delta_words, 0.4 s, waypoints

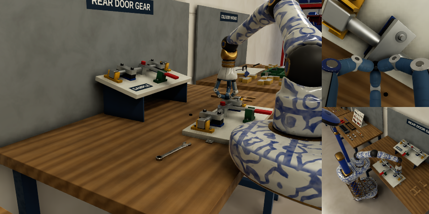R 307 306 1272, 0 100 0, -43 0 -90, 8, tips 0 -12 133, 11 6 132, -10 6 133. Base. Camera 376, 0 26 96, 100 0 0

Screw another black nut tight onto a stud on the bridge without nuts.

R down 1 near 1 cw 52 close 8t500504497i495498497m505498495 B500500500
